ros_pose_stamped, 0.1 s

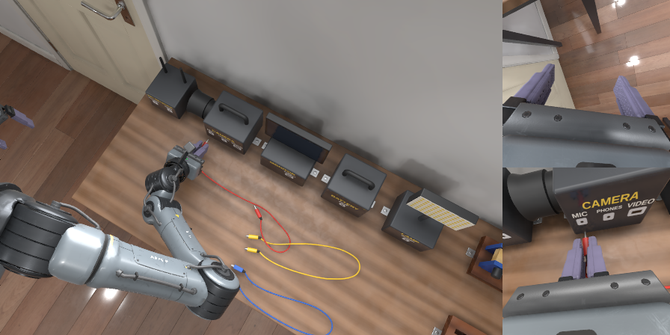R 418 -307 938, 78 -12 -62, -16 -99 0, 11. L 253 207 983, 4 -32 -95, -79 57 -23, 94. Base. Camera 90 -600 2110, 26 11 -96, 36 -93 -1
right_pose: {position: {x: 0.4178, y: -0.3074, z: 0.9375}, orientation: {x: 0.897, y: -0.071, z: 0.436, w: 0.035}}
right_gripper: {position: 0.0106}
left_pose: {position: {x: 0.2525, y: 0.2073, z: 0.9831}, orientation: {x: 0.436, y: -0.885, z: 0.156, w: 0.054}}
left_gripper: {position: 0.0940}
base: {forward: 0.0000, left: 0.0000, turn_left: 0.000}

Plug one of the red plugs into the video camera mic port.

right_pose: {position: {x: 0.4218, y: -0.3069, z: 0.9365}, orientation: {x: 0.896, y: -0.071, z: 0.436, w: 0.036}}
right_gripper: {position: 0.0000}
left_pose: {position: {x: 0.2526, y: 0.2062, z: 0.9829}, orientation: {x: 0.436, y: -0.884, z: 0.157, w: 0.055}}
base: {forward: 0.0000, left: -0.0001, turn_left: 0.000}
